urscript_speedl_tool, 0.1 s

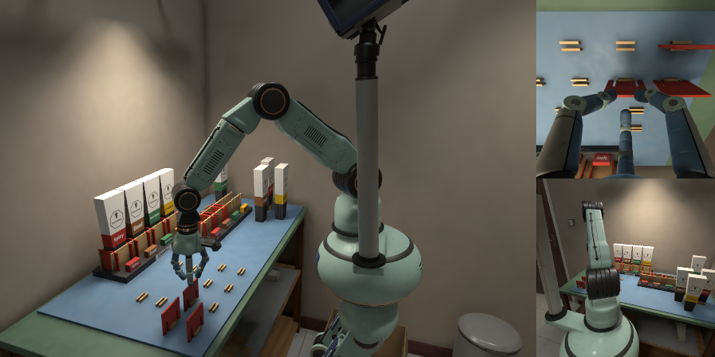R -222 588 927, 0 100 0, -75 0 -66, 29, tips 0 -23 147, 20 11 147, -20 12 147. Base. Camera 693, 0 29 96, 100 -1 0

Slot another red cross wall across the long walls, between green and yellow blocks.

speedl(in_tool([0.001, 0.000, 0.071, 0.00, 0.00, 0.00]), a=5)
rq_move(219)
set_thumb([0.000, 0.025, 0.000])
set_index([-0.021, -0.010, 0.000])
set_middle([0.026, -0.016, 0.000])
set_base([0.000, 0.000, 0.00])
